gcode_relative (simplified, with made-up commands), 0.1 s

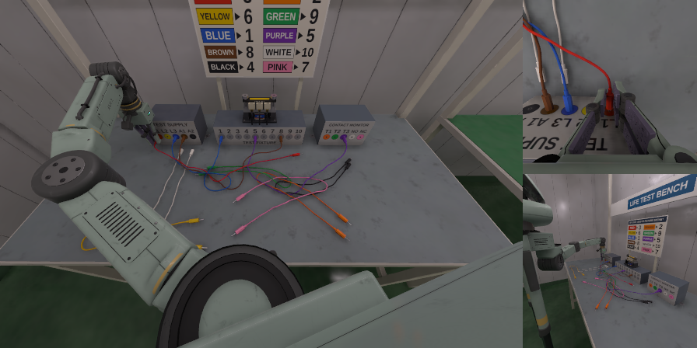R 875 217 63, 5 -2 -100, 30 96 0, 11. Base. Head -18 52. Camera 227 -23 527, 59 -19 -79, -31 -95 0

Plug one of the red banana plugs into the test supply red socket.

G91 G1 X2.9 Y-1.0 Z0.2 A0.0 B0.0 C0.0 S0.2
